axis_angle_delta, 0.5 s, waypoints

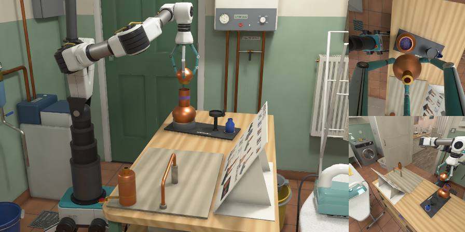R 545 -68 1117, 0 0 -100, 86 -51 0, 78, tips 0 -44 199, 39 23 200, -41 24 199. Base. Camera 624 -1845 1522, -7 94 -33, 100 7 -1

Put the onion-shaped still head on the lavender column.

position: -0.3 6.8 -3.3; rotation: 0.95 -0.18 0.27 0.2; gripper: 6.3; thumb: 0.0 1.9 -0.3; index: -2.5 -1.4 -0.5; middle: 2.5 -1.6 -0.5
